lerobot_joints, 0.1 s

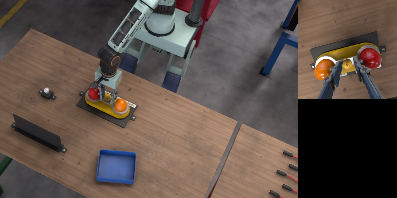R joints -20 29 -30 106 19 50 161, 502 -33 71, 0 0 -100, -1 -100 0, 37. Torso joints 319. Camera 1472 436 1646, -55 -16 -82, -42 90 10
{"j1.pos": -19.5, "j2.pos": 29.5, "j3.pos": -29.9, "j4.pos": 105.8, "j5.pos": 18.9, "j6.pos": 49.7, "j7.pos": 161.1, "grip.pos": 27, "t1.pos": 319.2}

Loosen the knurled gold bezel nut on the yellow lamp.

{"j1.pos": -19.9, "j2.pos": 29.7, "j3.pos": -30.1, "j4.pos": 105.5, "j5.pos": 18.4, "j6.pos": 49.9, "j7.pos": 161.7, "grip.pos": 9, "t1.pos": 319.2}
